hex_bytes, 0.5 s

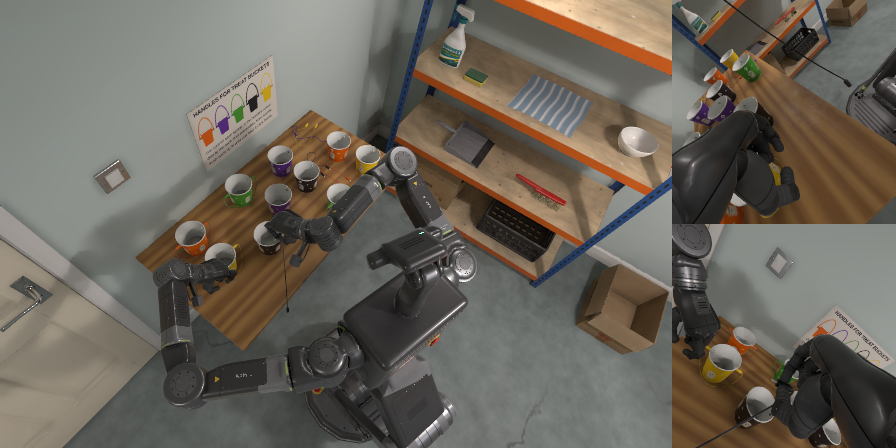R -111 1005 561, -26 95 17, -80 -31 51, 0, tips 18 36 106, 19 54 108, 6 45 63, -11 43 56, -22 42 51. L -290 1181 469, 3 100 -4, -78 0 -63, 11, tips 18 -28 106, 17 -66 108, 6 -44 74, -10 -41 66, -21 -40 59. Base. Camera 2143, 6 85 52, 100 -7 0

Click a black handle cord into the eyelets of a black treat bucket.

B017D0858800800800FFF800800800800800800800800800800800800800800800800800800800800800E39800800800800800800800800800800800800800800800800800800
